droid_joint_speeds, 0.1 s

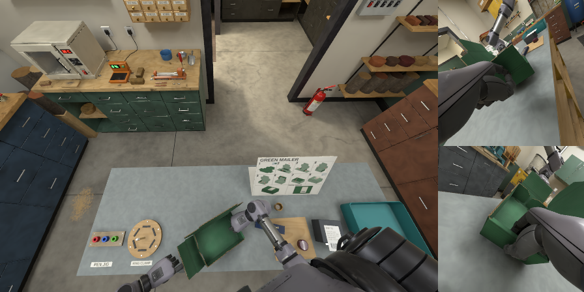R joints -27 -3 97 48 -80 -108, 153 -101 36, -1 22 -98, -7 97 22, 4, tips 15 35 124, 21 54 125, 5 54 124, -12 43 55, -28 39 52. L joints -35 28 106 86 -69 -102, 151 223 103, 3 -34 -94, -7 94 -35, 0, tips 33 -78 94, 26 -109 121, 5 -40 64, -11 -38 59, -27 -36 55. Torso joints 739. Base. Camera 217 -30 973, 41 -21 -89, -46 -89 0

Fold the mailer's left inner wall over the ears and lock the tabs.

[0.00, 0.00, 0.00, 0.00, 0.00, 0.00, 1.00, 0.000, 0.000, 0.000, 0.000, 0.000, 0.000, 0.000, 0.000, 0.000, 0.000, 0.000, 0.000, 0.000, 0.000, 0.000, -0.01, 0.03, -0.01, 0.03, 0.01, -0.02, 1.00, 0.000, 0.000, 0.000, 0.000, 0.000, 0.000, 0.000, 0.000, 0.000, 0.000, 0.000, 0.000, 0.000, 0.000, 0.000, 0.000, 0.000, 0.000, 0.00]
